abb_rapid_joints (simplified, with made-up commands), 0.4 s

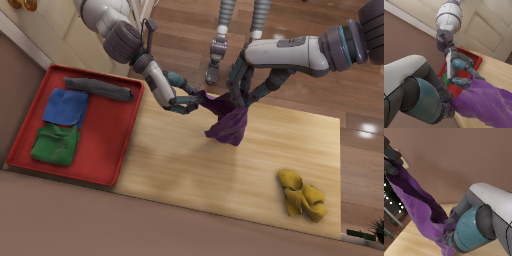R joints 78 66 -53 110 109 -33 32, 713 -178 194, -12 85 -51, 99 15 1, 0, tips 19 52 153, 31 61 155, 3 60 154. L joints 131 30 -87 90 118 -58 -61, 770 -79 354, 37 -16 -92, 34 94 -3, 0, tips 20 -52 154, 31 -63 155, 7 -61 154. Torso joints 403. Base. Camera 980 -177 765, -29 -1 -96, -14 99 3
T_ROB_R: MoveAbsJ [77.7,66.1,-52.6,109.6,109.1,-32.8,31.6], v10, fine, tool0;
T_ROB_R: g_MoveTo 0.0;
T_ROB_R: Set_thumb [19.0,52.3,152.9];
T_ROB_R: Set_index [31.4,61.3,154.6];
T_ROB_R: Set_middle [3.5,59.7,153.8];
T_ROB_L: MoveAbsJ [130.9,30.3,-86.7,90.0,117.8,-57.7,-60.9], v10, fine, tool0;
T_ROB_L: g_MoveTo 0.0;
T_ROB_L: Set_thumb [20.0,-51.6,153.6];
T_ROB_L: Set_index [31.2,-63.4,155.2];
T_ROB_L: Set_middle [6.6,-61.4,154.0];
Set_torso [402.7];
Set_base [0.0,0.0,0.0];

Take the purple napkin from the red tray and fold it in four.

T_ROB_R: MoveAbsJ [84.7,67.2,-55.6,108.2,105.6,-39.3,32.2], v80, fine, tool0;
T_ROB_R: Set_thumb [25.6,87.0,136.3];
T_ROB_R: Set_index [27.6,37.4,142.5];
T_ROB_R: Set_middle [6.7,49.6,148.6];
T_ROB_L: MoveAbsJ [135.8,29.6,-92.3,91.8,111.7,-54.4,-40.4], v60, fine, tool0;
T_ROB_L: Set_thumb [25.6,-88.5,136.1];
T_ROB_L: Set_index [27.7,-36.9,142.5];
T_ROB_L: Set_middle [6.4,-51.5,148.2];
Set_torso [400.9];
